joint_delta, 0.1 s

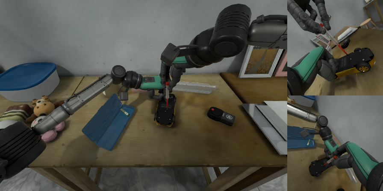R joints 128 45 -101 115 76 -57 47, 552 -43 170, 7 3 -100, 86 50 8, 0, tips 15 41 124, 25 57 127, 6 53 124, -10 43 56, -22 42 51. L joints 74 25 -56 74 109 -54 -62, 613 -48 52, 7 -48 -87, -8 87 -49, 0, tips 21 -44 80, 17 -48 124, 6 -43 74, -10 -40 66, -22 -39 60. Torso joints 123. Base. Head 5 25. Camera 220 8 420, 74 7 -66, 8 -100 -2

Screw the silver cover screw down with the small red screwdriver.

R499497500497500500500500t503512496i497491497m500498499r500499500l501499500 L497496495491496500495500t500500500i500500499m500500500r500500500l500500500 B500500500 E499500
